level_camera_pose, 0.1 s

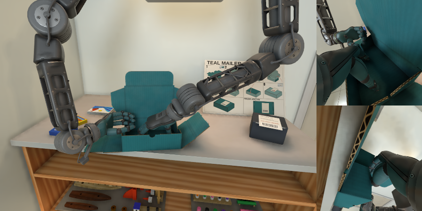R -95 323 613, 97 9 21, -20 -13 97, 13, tips 10 36 122, 19 61 124, 4 66 124, -12 70 121. L -1 368 609, -2 97 23, 100 2 -3, 91, tips 15 7 124, 21 -96 127, 5 -102 125, -13 -101 122. Base. Camera 387, 1 36 93, 100 -2 0
R476581403597509521480487597013t500500500i500500500m500500500r500500500 L500592402498597523600502497091t500500500i500500500m500500500r500500500 B500500500

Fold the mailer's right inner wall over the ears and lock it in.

R476582405597508521480487597023t505493502i502505502m500502501 L501595403503597524600497497093i500496499m495497502
